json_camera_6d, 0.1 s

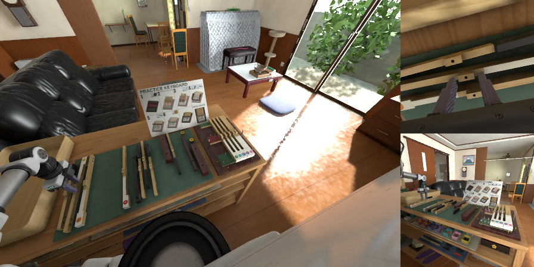R -577 237 612, 0 70 72, -37 -67 65, 38. Base. Camera 657, 0 -69 -72
{"arm": {"position": [-0.577, 0.237, 0.612], "rotation": [-0.931, 0.262, -0.256, -0.366, -0.669, 0.647], "gripper": 0.038}, "base": [0.000, 0.000, 0.000]}

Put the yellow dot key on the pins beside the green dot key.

{"arm": {"position": [-0.577, 0.242, 0.617], "rotation": [-0.931, 0.260, -0.256, -0.365, -0.670, 0.647], "gripper": 0.038}, "base": [0.000, 0.000, 0.000]}
